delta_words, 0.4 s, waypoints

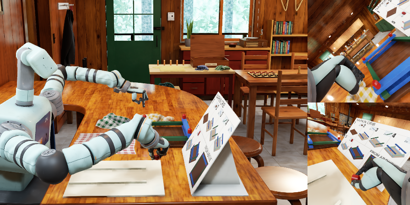R 8 517 1277, -18 88 45, 91 -3 41, 5, tips 13 28 104, 13 54 105, 6 37 54. L -51 495 1903, 34 94 -6, -94 33 -8, 0, tips 18 -37 67, 15 -38 104, 6 -37 63. Base. Camera 1626, 0 24 97, 100 0 0

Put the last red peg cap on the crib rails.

R left 28 up 31 away 126 tipnear 19 ccw 15 tipright 13 close 5t501508498i501493498m500500500 L right 0 tipaway 0t500500500i500498500m500500500 B500500500
